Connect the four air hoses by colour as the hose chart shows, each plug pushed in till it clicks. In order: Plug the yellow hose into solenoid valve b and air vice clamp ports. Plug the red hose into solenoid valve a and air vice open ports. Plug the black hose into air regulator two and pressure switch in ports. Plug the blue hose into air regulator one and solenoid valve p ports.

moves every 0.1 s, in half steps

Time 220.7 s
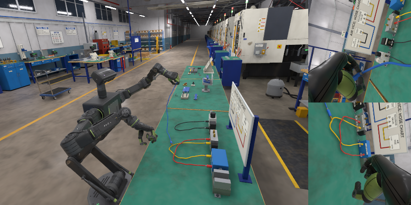C521 R485648459518586452594500535014t517526607i517568608m506544574r490540566l478539560e392627436 L543608614552582523434522572003t518467607i519443607m507454562r490457555l478458550e472617674

L523576561488480523500
L523576561488480521500e480520524
L521576557490482520500
L518576556490484520500
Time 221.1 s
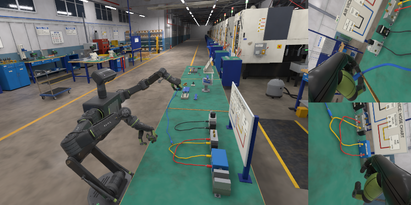C521 R485648459518586452594500535014t517526607i517568608m506544574r490540566l478539560e392627436 L548628629532592521420515558003t518467607i519443607m507454562r490457555l478458550e467623679

L517578550489484518500
L516578544490486514500
L514578540494488511500
L513578536494490511500
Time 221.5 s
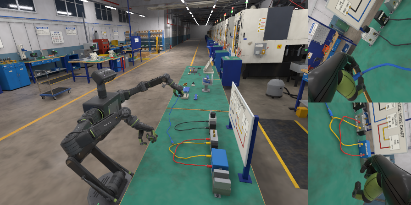C521 R485648459518586451594500535014t517526607i517568608m506544574r490540566l478539560e393627436 L552646639520596518413509548003t518467607i519443607m507454562r490457555l478458550e464628683

L512578532494492509500
L512578532496492509500
L510578533496492509500t502490495r500500501
L510580531496492509500
